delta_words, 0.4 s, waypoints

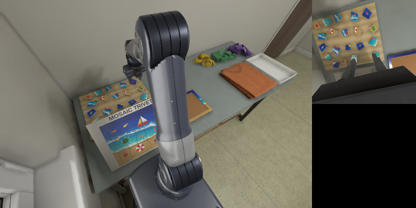R -119 540 583, -12 98 18, 84 0 55, 50. Base. Head -29 53. Camera 1590, 0 80 60, 100 0 0

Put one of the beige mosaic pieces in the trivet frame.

R left 141 down 61 away 28 tipaway 6 ccw 2 tipleft 4 B500500500
